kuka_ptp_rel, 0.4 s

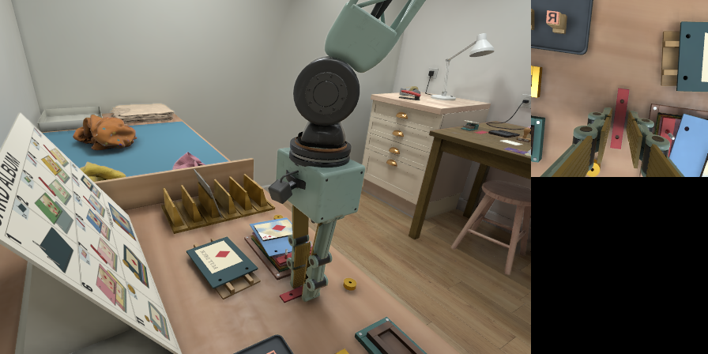R joints 40 51 100 0 28 141, 642 -511 824, 0 0 -100, 0 -100 0, 26. Torso joints 158. Base. Camera 927 -168 1218, -45 -80 -40, -88 48 3

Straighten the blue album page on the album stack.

PTP_REL {A1 0.00, A2 -2.01, A3 0.14, A4 0.01, A5 1.82, A6 -0.02}
